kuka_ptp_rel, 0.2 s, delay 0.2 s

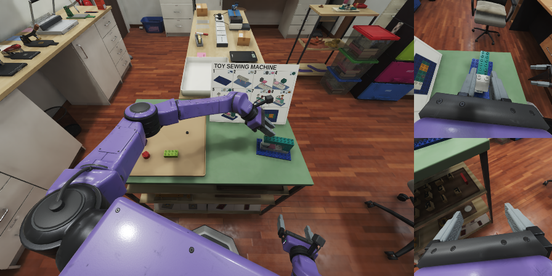R joints 130 135 -14 131 147 -44 -90, 336 -260 719, 82 0 -57, 0 -100 0, 94. L joints 78 24 92 73 105 47 -61, 612 -61 914, 16 -78 -60, -98 -20 0, 30. Torso joints 725. Base. Head 23 54. Camera 118 28 1432, 54 23 -81, 39 -92 0

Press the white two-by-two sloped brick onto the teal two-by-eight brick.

L: PTP_REL {A1 -0.21, A2 0.04, A3 -0.04, A4 0.05, A5 -0.02, A6 -0.17, A7 -0.06}
L: GRIP(20.5)
